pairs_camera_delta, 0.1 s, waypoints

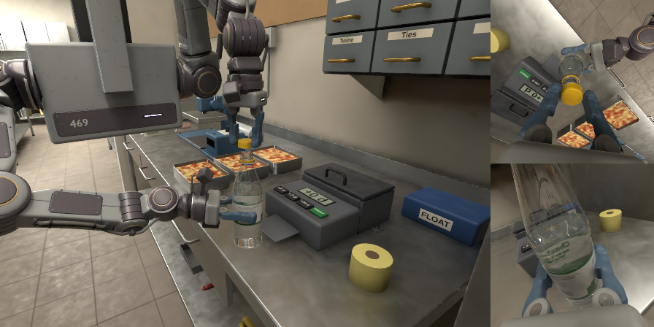R 7 98 586, 99 8 9, 6 35 -93, 58. L 0 -49 530, 1 94 35, -87 -16 46, 30. Base. Camera 1283, -2 -94 -35

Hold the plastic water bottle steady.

R: position x=+1 y=+0 z=+0 rotation rx=-0.3 ry=+0.0 rz=+0.5 grip=-4 | L: position x=+0 y=+17 z=+6 rotation rx=+0.1 ry=+0.0 rz=-0.1 grip=-30 | base forward=+0 left=+0 turn_left=+0.0
